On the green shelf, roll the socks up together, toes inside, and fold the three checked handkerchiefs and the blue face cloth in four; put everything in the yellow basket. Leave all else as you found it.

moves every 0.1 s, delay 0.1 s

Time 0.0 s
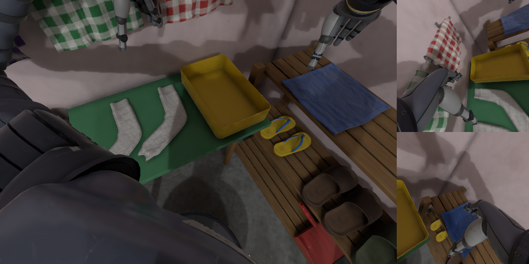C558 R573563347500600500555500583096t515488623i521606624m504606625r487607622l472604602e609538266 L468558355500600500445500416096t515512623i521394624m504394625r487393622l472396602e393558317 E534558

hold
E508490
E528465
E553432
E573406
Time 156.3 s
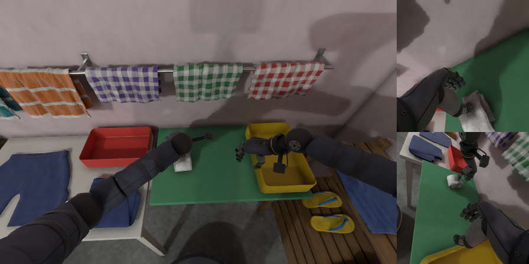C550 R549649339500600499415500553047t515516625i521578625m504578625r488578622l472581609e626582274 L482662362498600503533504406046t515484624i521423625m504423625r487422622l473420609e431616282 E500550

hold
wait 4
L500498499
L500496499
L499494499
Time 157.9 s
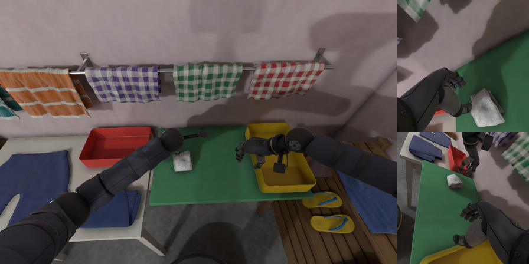C550 R549649339500600499415500553047t515516625i521578625m504578625r488578622l472581609e626582274 L477653359499600503523503403046t515484624i521423625m504423625r487422622l473420609e423614282 E500550

L478490492498516499500
L478492491499515500500
L480495491499515500500
L481496490499516500500
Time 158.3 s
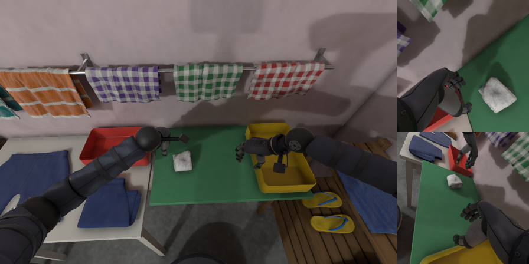C550 R549649339500600499415500553047t515516625i521578625m504578625r488578622l472581609e626582274 L468649355500600501499501400046t515484624i521423625m504423625r487422622l473420609e409609278 E500550

L481497490500516500500
L482498490500515499500
L482498491500515499500
L481497491500516500500e474480491
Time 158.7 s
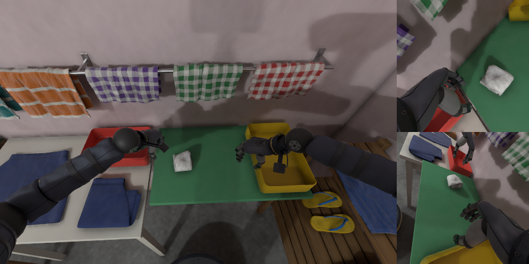C550 R549649339500600499415500553047t515516625i521578625m504578625r488578622l472581609e626582274 L460648351500600500475500403046t515484624i521423625m504423625r487422622l473420609e396603272 E500550

L482498491500516500500e476478492
L482498491500515500500
L481498490500515500500
L481498490499516500500
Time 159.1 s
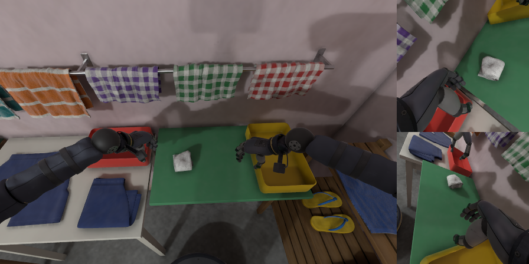C550 R549649339500600499415500553047t515516625i521578625m504578625r488578622l472581609e626582274 L452647346500600500453500412046t515484624i521423625m504423625r487422622l473420609e386595268 E500550

L482498491499515500500
L486498493500512500500
L490498495500509500500
L495499497
